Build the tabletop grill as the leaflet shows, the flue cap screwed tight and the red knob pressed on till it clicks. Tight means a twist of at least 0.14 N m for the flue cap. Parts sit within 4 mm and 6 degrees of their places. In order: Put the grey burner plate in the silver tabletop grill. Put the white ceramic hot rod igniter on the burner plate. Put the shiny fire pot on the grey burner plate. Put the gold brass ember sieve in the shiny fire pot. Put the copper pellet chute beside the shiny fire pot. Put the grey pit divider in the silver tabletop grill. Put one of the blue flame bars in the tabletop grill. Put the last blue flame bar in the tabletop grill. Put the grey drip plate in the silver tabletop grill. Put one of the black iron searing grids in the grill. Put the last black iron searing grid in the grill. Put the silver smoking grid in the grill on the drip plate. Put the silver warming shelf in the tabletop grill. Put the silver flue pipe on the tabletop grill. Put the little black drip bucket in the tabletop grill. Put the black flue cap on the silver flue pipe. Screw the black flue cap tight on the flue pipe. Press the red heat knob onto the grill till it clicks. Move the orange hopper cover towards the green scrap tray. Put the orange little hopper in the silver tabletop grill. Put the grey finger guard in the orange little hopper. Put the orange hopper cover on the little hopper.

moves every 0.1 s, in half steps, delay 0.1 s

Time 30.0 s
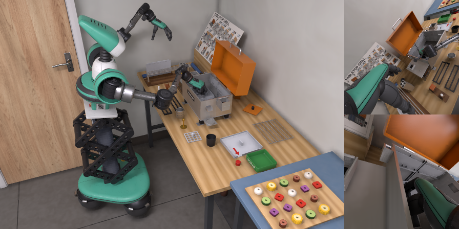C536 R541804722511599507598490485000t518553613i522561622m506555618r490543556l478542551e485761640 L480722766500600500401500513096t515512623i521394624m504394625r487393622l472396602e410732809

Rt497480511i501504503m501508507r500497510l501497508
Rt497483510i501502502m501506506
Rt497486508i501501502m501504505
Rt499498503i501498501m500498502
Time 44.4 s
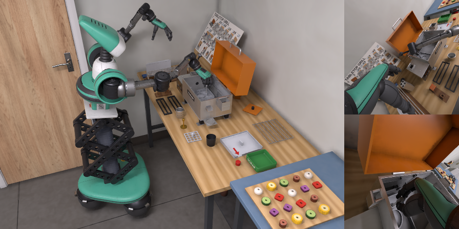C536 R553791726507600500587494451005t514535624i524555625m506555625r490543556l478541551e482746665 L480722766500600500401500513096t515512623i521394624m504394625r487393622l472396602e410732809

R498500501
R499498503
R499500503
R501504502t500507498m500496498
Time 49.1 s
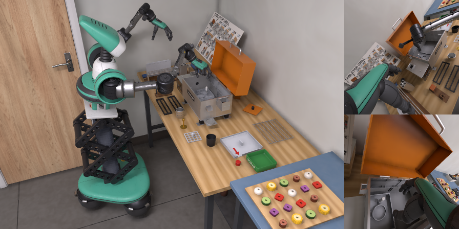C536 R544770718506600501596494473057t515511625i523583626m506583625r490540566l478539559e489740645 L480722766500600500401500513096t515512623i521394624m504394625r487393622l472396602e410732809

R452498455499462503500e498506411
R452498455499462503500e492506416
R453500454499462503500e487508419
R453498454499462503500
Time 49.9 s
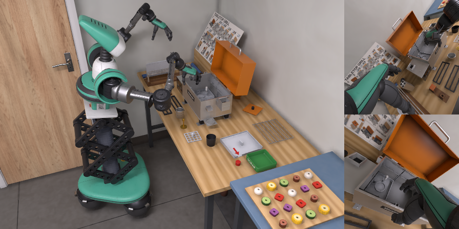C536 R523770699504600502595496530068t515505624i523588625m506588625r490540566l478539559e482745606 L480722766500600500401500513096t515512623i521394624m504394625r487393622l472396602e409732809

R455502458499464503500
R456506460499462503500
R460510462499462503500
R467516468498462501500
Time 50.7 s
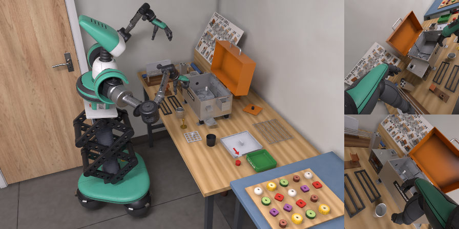C536 R508776684501600501566498575068t515505624i523588625m506588625r490540566l478539559e468746584 L480722766500600500401500513096t515512623i521394624m504394625r487393622l472396602e409732809

R498562496498464501500
R502572499498468501500e493512495
R502576499498472501500
R499566498500482500500
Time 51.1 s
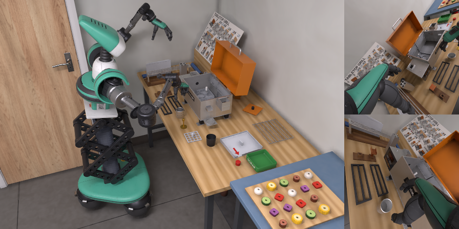C536 R507790684500600500546500589068t515505624i523588625m506588625r490540566l478539559e466749583 L480722766500600500401500513096t515512623i521394624m504394625r487393622l472396602e409732809

R497552499
R500528500
hold
R500500500
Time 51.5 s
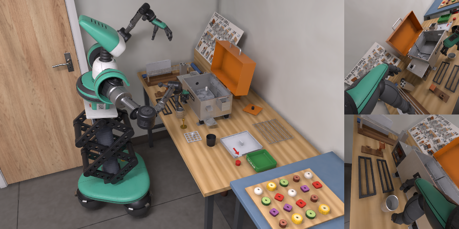C536 R507799684500600500541500591068t515505624i523588625m506588625r490540566l478539559e465751583 L480722766500600500401500513096t515512623i521394624m504394625r487393622l472396602e409732809

hold
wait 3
R496520502500502500500
R494540505
R494546505
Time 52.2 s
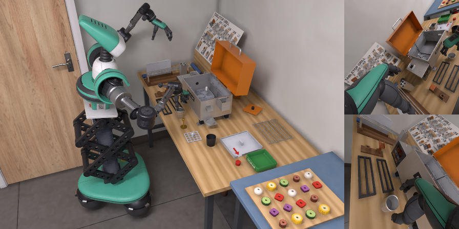C536 R507802684500600500542500591068t515505624i523588625m506588625r490540566l478539559e465752583 L480722766500600500401500513096t515512623i521394624m504394625r487393622l472396602e409732809

R497538504
R500534500
R500530500
R500518500
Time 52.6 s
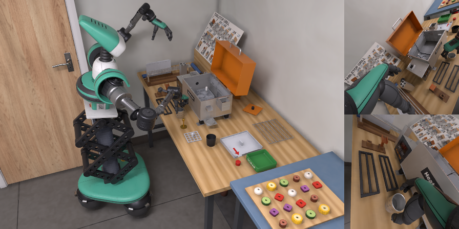C536 R506809684500600500542500591068t515505624i523588625m506588625r490540566l478539559e465754584 L480722766500600500401500513096t515512623i521394624m504394625r487393622l472396602e409732809

R498506501
hold
hold
hold
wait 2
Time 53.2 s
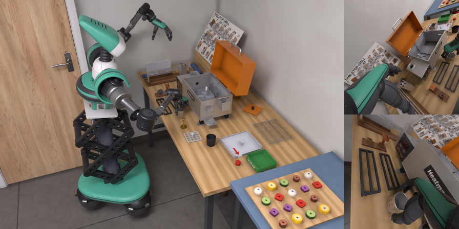C536 R506811685500600501542500591068t515505624i523588625m506588625r490540566l478539559e465755584 L480722766500600500401500513096t515512623i521394624m504394625r487393622l472396602e409732809

R500498500
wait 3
Rt500506500i500495500m500495500
hold
Rm500495500
Rt500504500i500495500m500495500
Rt500504500i500495500m500495500
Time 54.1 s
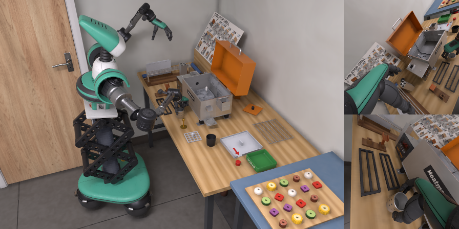C536 R506811685500600501542500591058t515510624i523583625m506583625r490540566l478539559e465755584 L480722766500600500401500513096t515512623i521394624m504394625r487393622l472396602e409732809

Rt500504500i500495500m500495500
Rt500504500i500495500m500495500
Rt500499500i500495500m500495500
Ri500495500m500495500
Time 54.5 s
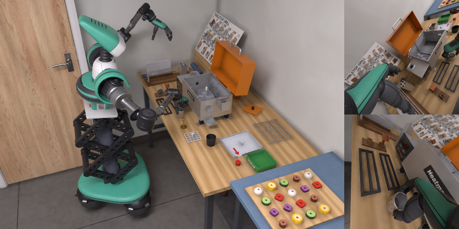C536 R506811685500600501542500591048t515514624i523576626m506577625r490540566l478539559e465755584 L480722766500600500401500513096t515512623i521394624m504394625r487393622l472396602e409732809

Rt500503500i500499500m500499500
Rt501514498i500497499m500497499r500500498l501500499
Rt502523497i499494499m500494498r500500497l501500497
Rt502523496i499490498m500491497
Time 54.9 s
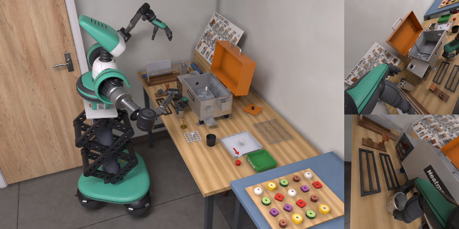C536 R506811685500600501542500591045t515516624i524576625m506576625r490540564l479539558e465755584 L480722766500600500401500513096t515512623i521394624m504394625r487393622l472396602e409732809

Rt501522496i499487498m500488497r500500497
R500490500r500500497l500500498
R500476500l500500498
R500472500r500500497l500501498
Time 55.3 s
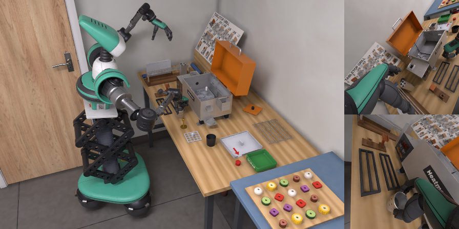C536 R506809684500600500542500591044t515516624i524575625m507575625r490540561l479539555e465755584 L480722766500600500401500513096t515512623i521394624m504394625r487393622l472396602e409732809

hold
R499496498r500501497l500501498
hold
R500498500
R500486500r500501499l500501498
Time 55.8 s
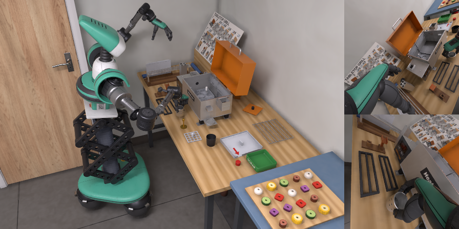C536 R506807684500600501542500591044t515516624i524575625m507575625r490541558l478541553e465754583 L480722766500600500401500513096t515512623i521394624m504394625r487393622l472396602e409732809

R500466500
R500438500
R498410501r499501499e505472497
R497394499e508466498
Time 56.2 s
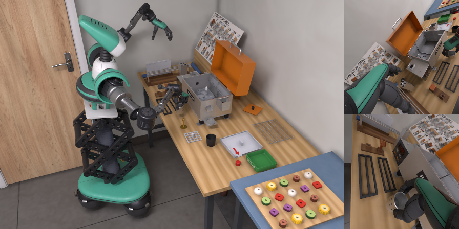C536 R507801684500600500542500591044t515516624i524575625m507575625r490541557l478542551e465752583 L480722766500600500401500513096t515512623i521394624m504394625r487393622l472396602e409732809

R497388499
R499392498500500500500
R500390500
R500392500
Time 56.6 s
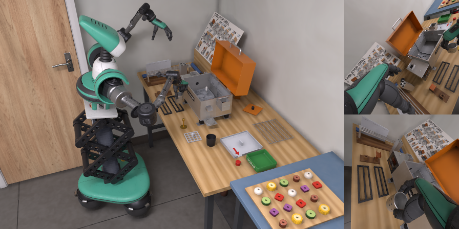C536 R506779684500600500542499591044t515516624i524575625m507575625r490542556l478542551e467746584 L480722766500600500401500513096t515512623i521394624m504394625r487393622l472396602e410732809

R502396504
R508412511e527474529
R517430520e530474536
R528454533
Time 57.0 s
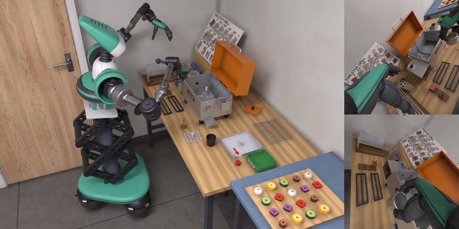C536 R508756685500600500542499591044t515516624i524575625m507575625r490542556l478542551e473739590 L480722766500600500401500513096t515512623i521394624m504394625r487393622l472396602e409732809

R540478542
R551498554t502523496r500501499
R561518565
R567532571502500499500
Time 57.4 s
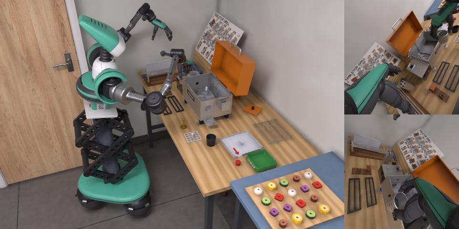C536 R517753695500600500542500591044t515516625i524575625m507575625r490542556l478542551e481739603 L480722766500600500401500513096t515512623i521394624m504394625r487393622l472396602e409732809

R569536572
R568538573
R566540569
R558548562e516506564
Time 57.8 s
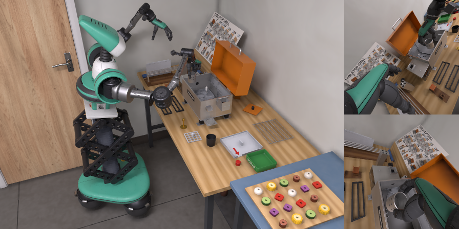C536 R531760710499600500542500591044t515516625i524575625m507575625r490543556l478542551e487741619 L480722766500600500401500513096t515512623i521394624m504394625r487393622l472396602e409732809

R549554551
R538562539
R528568528
R519576519
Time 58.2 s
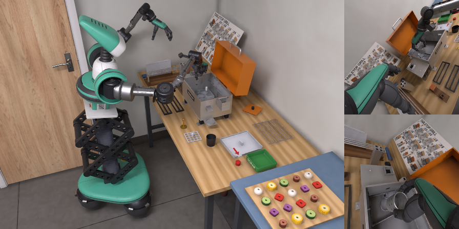C536 R540772721500600500542500591044t515516625i524575625m507575625r490543556l478542551e489745629 L480722766500600500401500513096t515512623i521394624m504394625r487393622l472396602e410732809

R510582511
R505576504
R501560502
R500538500
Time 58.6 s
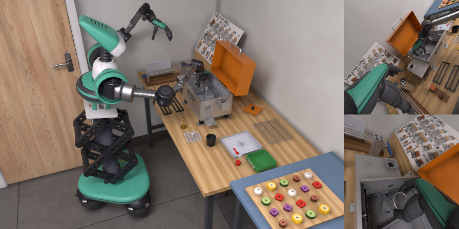C536 R542788723500600500542500591044t515516625i524575625m507575625r490543556l478542551e488752630 L480722766500600500401500513096t515512623i521394624m504394625r487393622l472396602e410732809

hold
hold
hold
hold
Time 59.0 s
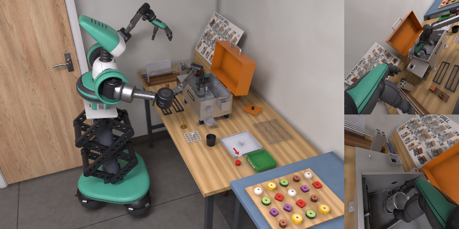C536 R542792723500600501542499591044t515516625i524575625m507575625r490543556l478542551e487753630 L480722766500600500401500513096t515512623i521394624m504394625r487393622l472396602e410732809

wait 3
R500502500
R500506500
R500510500
R502512499497500499500
R502514499
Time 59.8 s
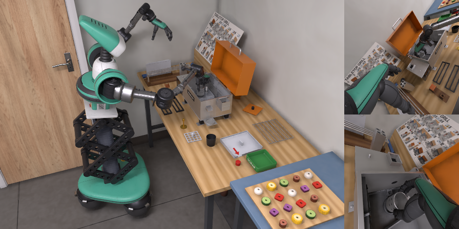C536 R542793723501600501542499591044t515516625i524575625m507575625r490543556l478542551e487754630 L480722766500600500401500513096t515512623i521394624m504394625r487393622l472396602e410732809

R500514500t503523495e499498498
R499514498
R499512498
R500510500
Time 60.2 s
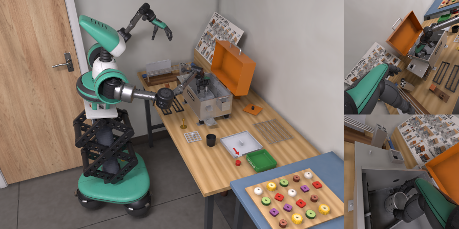C536 R543796723501600500542500591044t516516625i524575626m507575625r490543556l478542551e487754630 L480722766500600500401500513096t515512623i521394624m504394625r487393622l472396602e410732809

R500508500
hold
hold
hold
hold
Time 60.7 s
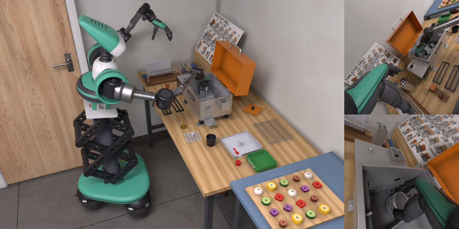C536 R543798723501600500542500591044t516516625i524575626m507575625r490543556l478542551e487754630 L480722766500600500401500513096t515512623i521394624m504394625r487393622l472396602e409732809

hold
R500502500t500512498i499494499m500495499
Rt500499500i500499500m500499500
Ri500501500m500501500
Rt500499500i500502500m500502500
Rt500499500i500503500m500502500
Rt500498500i500503500m500503500
Rt500496500i500504500m500505500r500499504l500499503
Rt499498500m500504500r500499503
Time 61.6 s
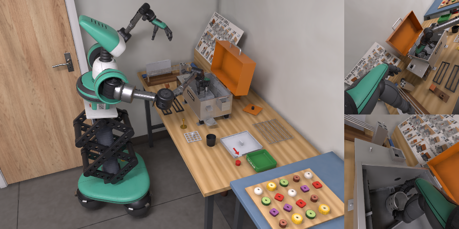C536 R543798723501600500542500591050t516513625i524578626m507578626r490543556l478542551e487754630 L480722766500600500401500513096t515512623i521394624m504394625r487393622l472396602e410732809

Rt499500500r500498507l501498506
Rr500499504l501499503
R500494500l500500502
R500490500r500500502l500500502
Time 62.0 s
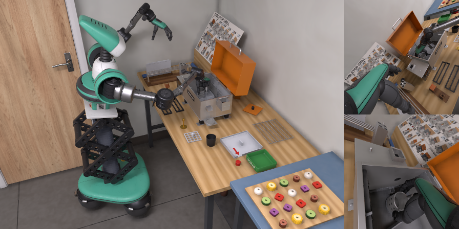C536 R543798723501600500542500591055t515512625i524581626m507581626r490541562l479540556e487754630 L480722766500600500401500513096t515512623i521394624m504394625r487393622l472396602e409732809

R497476499r500500502
R497460499r500500502
R500440500r500500502l500500502
R500426500
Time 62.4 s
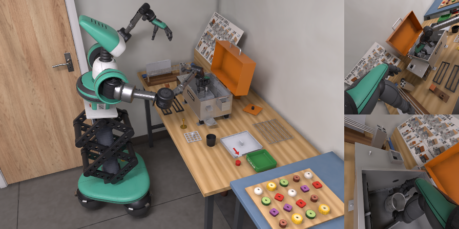C536 R543794723501600500542500591054t515512625i524581626m507581626r490541564l478540558e487753630 L480722766500600500401500513096t515512623i521394624m504394625r487393622l472396602e410732809

R498420501l501500501
R498418501r500500501
R499428498e505464504
R499442498e502470504
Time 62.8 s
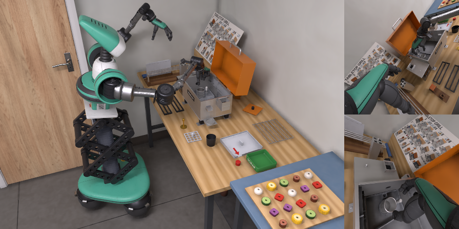C536 R543776723501600500542500591054t515512625i524581626m507581626r490541566l479540559e489745631 L480722766500600500401500513096t515512623i521394624m504394625r487393622l472396602e410732809

R501464497500500500500e502482504
R500482500e501490502
hold
hold
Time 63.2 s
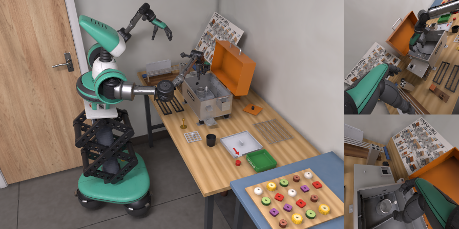C536 R543770722501600500542500591054t515512625i524581626m507581626r490541566l479540559e489742631 L480722766500600500401500513096t515512623i521394624m504394625r487393622l472396602e410732809

hold
hold
R490500481500504500500t500506500i500494500m500494500
R480500458500510500500t500511500i500489500m500488500
R470500430500516500500t500512500i499489500
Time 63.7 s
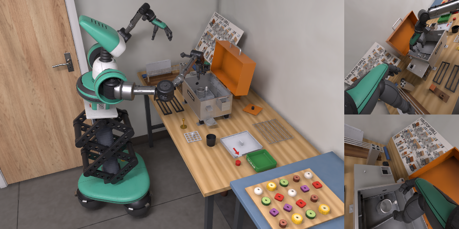C536 R542770720501600500544500590049t515515625i524578626m507578626r490541566l479540559e488743626 L480722767500600500401500513096t515512623i521394624m504394625r487393622l472396602e410732809

R461498412501518502500t500505499i499497499m500497499
R456500403501520502500t500500499i500498500m500498500
R456498403501522502500t500500499i500499500m500499500
R456500403498522501500t500509499i500494500m499494499r500500499l500500499
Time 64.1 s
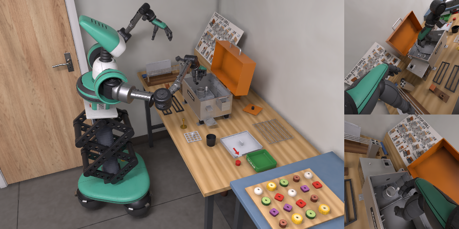C536 R535770705501600500554499584034t515522624i523571625m507571625r490541566l479540559e485744611 L480722766500600500401500513096t515512623i521394624m504394625r487393622l472396602e410732809

R456500403498522501500t500500501i500498500m500499500r500499500l500499500
R456500403499522503500t500501501i500498500m500498500e443488413
R456500403499522503500i500502500m500502501r500500501l500500501
R456500403499520503500i500501500m500501500
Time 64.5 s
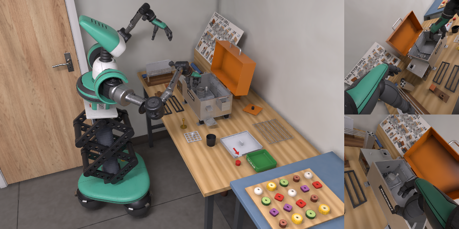C536 R526770684501600500567499575028t515525624i524568625m506568625r490540566l479539559e474744591 L480722766500600500401500513096t515512623i521394624m504394625r487393622l472396602e410732809

R458504407499520503500
R462512416499522503500
R467526429499520503500
R475542443498514501500
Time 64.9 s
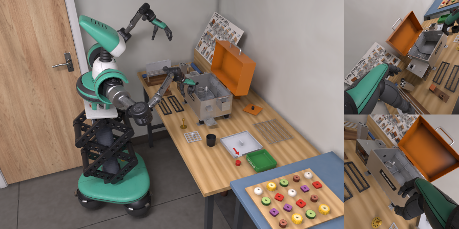C536 R518771665501600500577499563029t515525625i524569625m506569625r490540566l479539560e459741576 L480722766500600500401500513096t515512623i521394624m504394625r487393622l472396602e410732809

R482558457500508500500
R490576472
R494586485
R497578495
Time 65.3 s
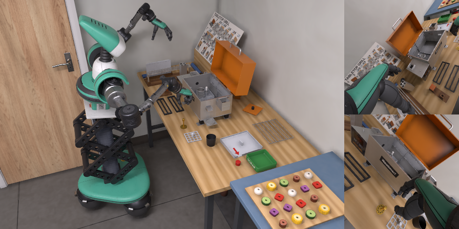C536 R513785655500600500582500558029t515525625i524569625m506569625r490540566l479539560e447739569 L480722766500600500401500513096t515512623i521394624m504394625r487393622l472396602e410732809

R499558498
R500530500
R500510500
hold
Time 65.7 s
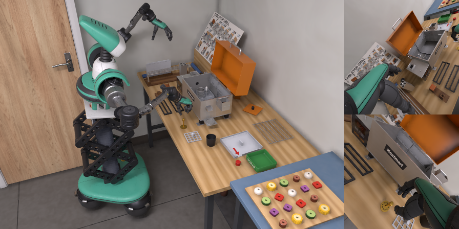C536 R513795655500600500582500558029t515525625i524569625m506569625r490540566l479539560e446740569 L480722766500600500401500513096t515512623i521394624m504394625r487393622l472396602e410732809

hold
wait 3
R496522502
R495542503
R495546503
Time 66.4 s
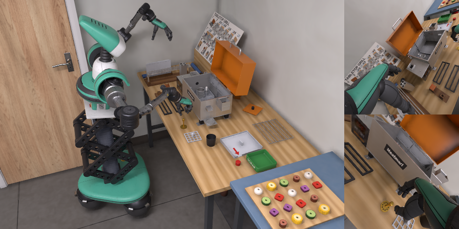C536 R513797655500600500582500558029t515525625i524569625m506569625r490540566l479539560e447740569 L480722766500600500401500513096t515512623i521394624m504394625r487393622l472396602e410732809

R498540501
R499534503
R498530501
R500518500
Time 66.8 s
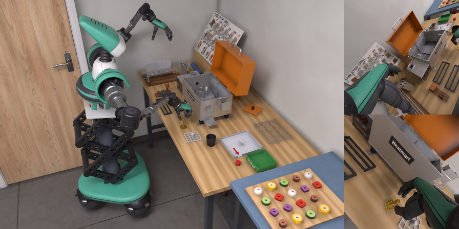C536 R512806656500600500582500558029t515525625i524569625m506569625r490540566l479539560e448742569 L480722766500600500401500513096t515512623i521394624m504394625r487393622l472396602e410732809

hold
hold
hold
Rt500506500i500495500m500495500
hold
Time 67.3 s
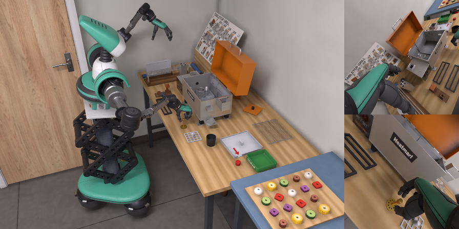C536 R512808656500600501582500558027t515526625i524568625m506568625r490540566l479539560e448743570 L480722766500600500401500513096t515512623i521394624m504394625r487393622l472396602e410732809

Rt500506500i500495500m500495500
Rt500505500i500495500m500495500
Rt500505500i500495500m500495500
Rt500505500i500495500m500495500
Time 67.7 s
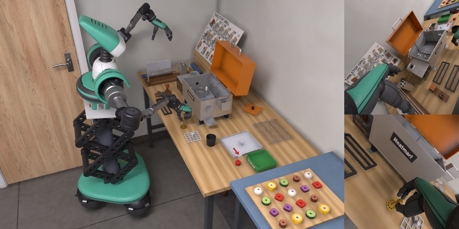C536 R512808656500600501582500558015t515532625i524562626m506562625r490540566l479539560e448743570 L480722766500600500401500513096t515512623i521394624m504394625r487393622l472396602e410732809

Rt499506500i500495500m500495500
Rt499506500i500495500m500495500
Rt500500499i500494500m500500499
Rt500505498i500498499m500498499
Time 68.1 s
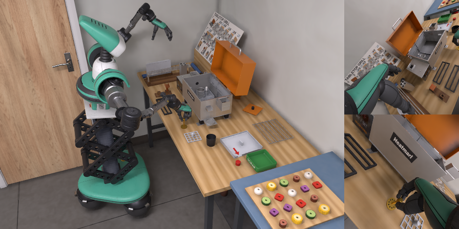C536 R512808656500600501582500558007t515535626i524557626m506558626r490540566l479539560e448743570 L480722766500600500401500513096t515512623i521394624m504394625r487393622l472396602e410732809

Rt501510497i499498499m500496498r500500498l500500498
Rt501514496i499497498m500494498r500500497l501500497
Rt501511497i499497498m500495498
Rt501509497i499496498r500500497l501501497
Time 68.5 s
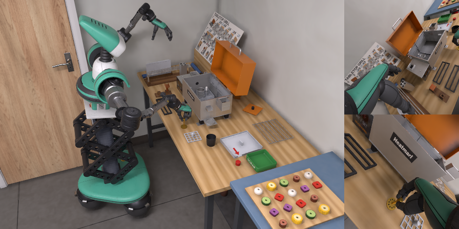C536 R512808656500600501582500558006t515537625i524556626m507558626r490540564l479539558e448743570 L480722766500600500401500513096t515512623i521394624m504394625r487393622l472396602e410732809

R500492500r500500497
R498478501l500500498
R498474501r500500497l500500498
hold
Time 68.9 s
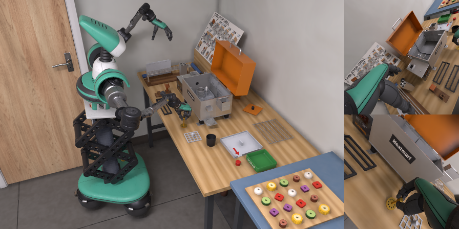C536 R512805656500600501582500558006t515537625i524556625m507558626r490540561l479540555e448742570 L480722766500600500401500513096t515512623i521394624m504394625r487393622l472396602e410732809

R500494500r500501497l500501498
hold
hold
R499478503r500501498l500501498
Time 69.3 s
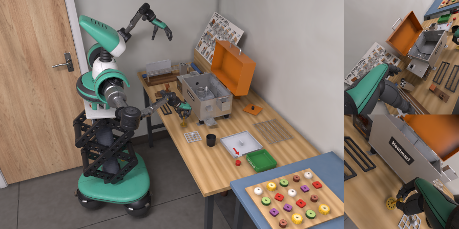C536 R512804656500600501582500558006t515537625i524556625m507558626r490541558l479541553e447742569 L480722766500600500401500513096t515512623i521394624m504394625r487393622l472396602e410732809

R499454507
R498430522
R496418536t501510497m499494497r499501499
R495410550
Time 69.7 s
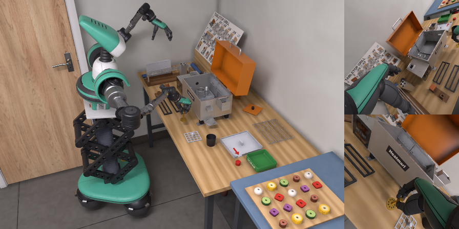C536 R512794659500600501582499558006t515537625i524556625m507558626r490542557l478542551e448741570 L480722766500600500401500513096t515512623i521394624m504394625r487393622l472396602e410732809

R493412560t501511496i499495498m499493497e556500534
R494414566t501513496
R495416568
R495420568t501512496
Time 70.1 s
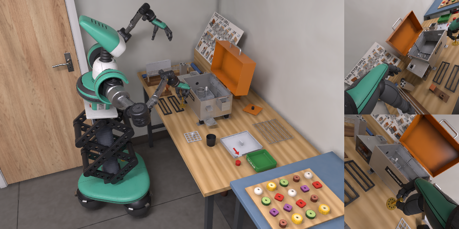C536 R511776671500600500582500558005t516537624i524556625m506558625r490542556l478542551e459742576 L480722766500600500401500513096t515512623i521394624m504394625r487393622l472396602e410732809

R499422571
R509430572
R519442574
R532456574
